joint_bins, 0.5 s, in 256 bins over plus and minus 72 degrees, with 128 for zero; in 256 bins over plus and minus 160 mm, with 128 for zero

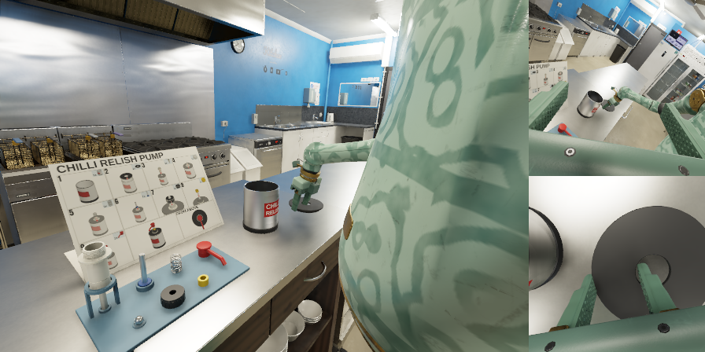R joints -19 42 17 85 63 -76 -143, 275 -586 62, 20 -13 -97, -52 -85 1, 48. L joints 57 43 -35 89 -67 82 -62, 478 139 557, -2 -100 -7, -94 -1 34, 110. Torso joints 582. Base. Camera 165 282 422, 27 -92 -28, -96 -29 3

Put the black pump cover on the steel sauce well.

122 142 139 154 149 99 156 89 128 128 128 128 128 128 128 255 128 128 128 128
